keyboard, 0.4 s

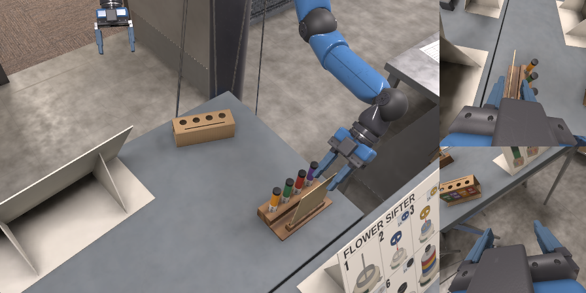R -307 811 1045, 11 70 -70, -99 0 -16, 88. L 270 790 541, -56 71 -43, -61 0 79, 36. Base. Camera 1853, 2 78 63, 100 -2 0

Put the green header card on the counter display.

L> a18 f22 s13
